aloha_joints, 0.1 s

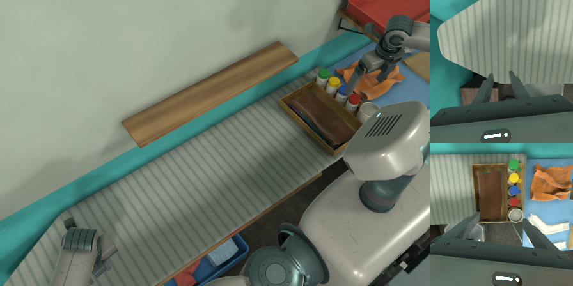R joints 74 94 -74 126 86 -84 44, 408 -526 239, 12 -3 -99, -20 -98 0, 122. L joints 97 86 -115 124 -105 70 -134, 428 490 132, 11 1 -99, 11 -99 0, 45. Torso joints 757. Base. Camera -56 485 1312, 44 -36 -82, -61 -79 2
[1.692, 1.509, -2.011, 2.164, -1.827, 1.227, -2.330, 0.35, 1.290, 1.645, -1.294, 2.201, 1.495, -1.467, 0.762, 0.96, 0.757, 0.000, 0.000, 0.000]

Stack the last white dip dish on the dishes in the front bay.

[1.692, 1.509, -2.011, 2.164, -1.827, 1.227, -2.331, 0.35, 1.333, 1.527, -1.227, 2.201, 1.560, -1.605, 0.808, 0.98, 0.757, 0.000, 0.000, 0.000]
